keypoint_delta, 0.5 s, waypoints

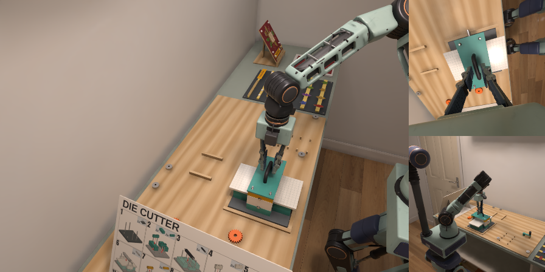R 176 667 620, 0 100 0, 91 0 -42, 24. Base. Camera 1657, -3 65 76, 100 4 0

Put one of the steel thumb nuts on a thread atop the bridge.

R549474554501499499501499499 B500500500
